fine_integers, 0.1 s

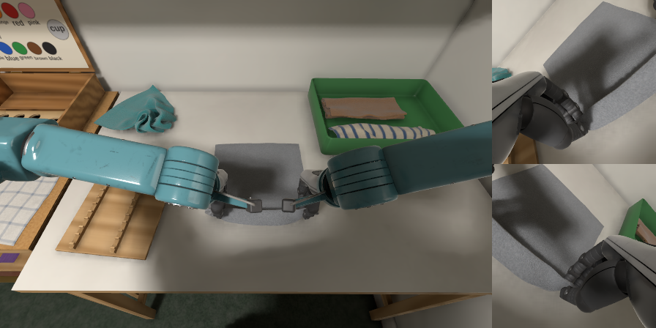R 400 -128 64, -20 0 -98, 98 0 -20, 3, tips 16 40 123, 22 58 125, 4 58 124. L 401 58 64, -20 0 -98, -98 0 20, 2, tips 17 -40 123, 21 -56 124, 4 -57 124. Base. Head 0 52. Camera 166 0 520, 62 0 -78, 0 -100 0
39963,-12849,6409,-21211,-21110,2130,314,1639,3978,12306,2174,5769,12487,378,5815,12434,40068,5756,6358,21153,-21231,-2126,175,1671,-3996,12254,2062,-5633,12397,406,-5708,12419,0,0,0,0,9008

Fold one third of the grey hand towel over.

41078,-12834,6879,-20866,-20776,2735,0,1836,6065,11338,2034,4266,11876,443,5148,12142,41207,5758,6827,20786,-20875,-2776,0,1842,-5939,11413,2002,-4304,11832,445,-5034,12111,1,0,-2,0,9014
